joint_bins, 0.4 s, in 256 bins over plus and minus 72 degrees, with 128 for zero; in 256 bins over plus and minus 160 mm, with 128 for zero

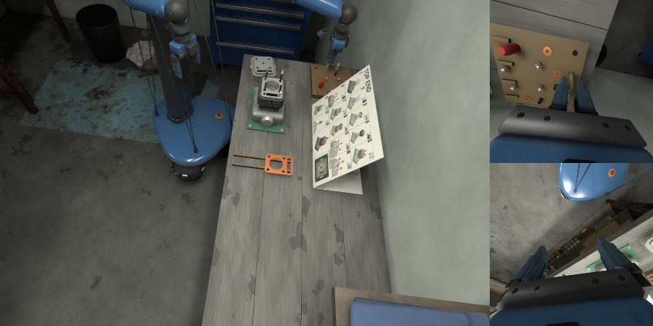R joints 3 -40 143 0 -98 -3, 218 -222 192, 10 0 -99, 0 100 0, 94. L joints 13 30 55 0 -84 19, 590 335 90, 0 0 -100, -53 85 0, 18. Torso joints 835. Base. Camera 894 -879 1046, -25 45 -86, 80 59 8

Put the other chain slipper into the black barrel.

128 128 128 128 128 128 255 128 128 127 128 129 128 0 128 128 128 128
